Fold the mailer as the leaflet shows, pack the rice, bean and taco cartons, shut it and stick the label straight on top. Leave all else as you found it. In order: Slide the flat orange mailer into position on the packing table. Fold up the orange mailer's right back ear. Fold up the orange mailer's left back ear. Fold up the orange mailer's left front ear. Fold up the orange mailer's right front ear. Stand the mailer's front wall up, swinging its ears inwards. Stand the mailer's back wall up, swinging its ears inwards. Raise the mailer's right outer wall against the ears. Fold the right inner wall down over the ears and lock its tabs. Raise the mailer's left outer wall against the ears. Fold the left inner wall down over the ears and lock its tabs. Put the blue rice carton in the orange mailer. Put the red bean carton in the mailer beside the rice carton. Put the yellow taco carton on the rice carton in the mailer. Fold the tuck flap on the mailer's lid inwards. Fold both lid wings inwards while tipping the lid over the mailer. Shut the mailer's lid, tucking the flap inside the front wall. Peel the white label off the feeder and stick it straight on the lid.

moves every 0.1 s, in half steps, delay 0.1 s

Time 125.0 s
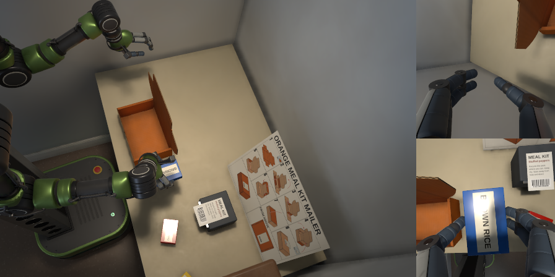C566 R485788339535593514537500407065t500459645i512541647m488541647e387737303 L461766454567570526435572474030t500524645i512477647m488477647e361739406

hold
L496498498
hold
hold
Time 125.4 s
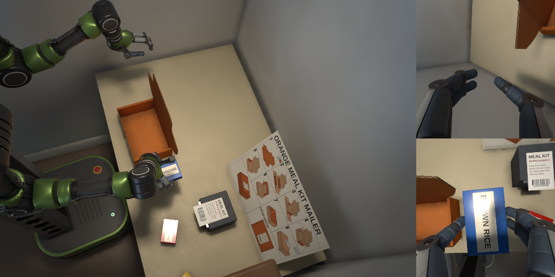C566 R485789338535593514537500407065t500459645i512541647m488541647e387737303 L461766454567570526435572474030t500524645i512477647m488477647e361739406

B496500500
B483500500
B467500500
B454500499
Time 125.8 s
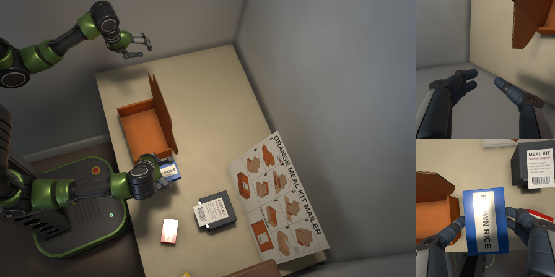C566 R481789337534593513537500407065t500459645i512541647m488541647e380737300 L457767452566570526435571474030t500524645i512477647m488477647e355739403

B452500499
B458500499
B474500500
hold
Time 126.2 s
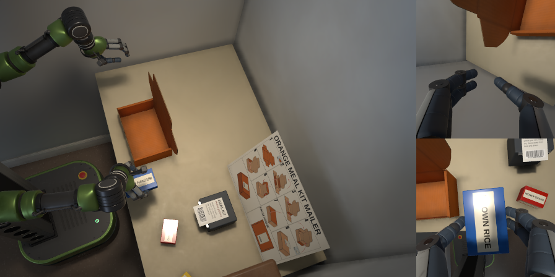C566 R461788327536592514537500407065t500459645i512541647m488541647e365737293 L437765442568569526436573475030t500524645i512477647m488477647e339739396

hold
hold
hold
hold
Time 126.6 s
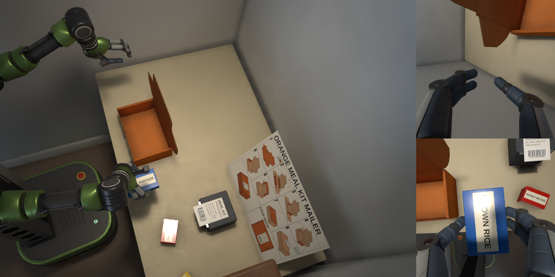C566 R466790330534593513537500407065t500459645i512541647m488541647e366737293 L442767445566570526435571474030t500524645i512477647m488477647e340739397

hold
hold
R500500500
hold
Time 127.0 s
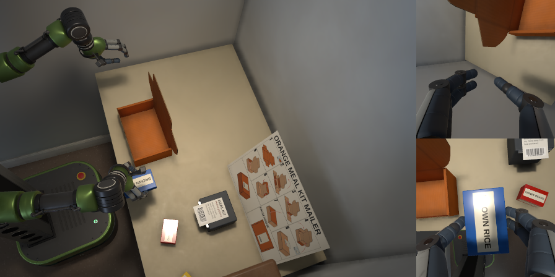C566 R463788328535593514537500407065t500459645i512541647m488541647e365737293 L439766443567569526435572475030t500524645i512477647m488477647e340739396

hold
hold
hold
R491502535
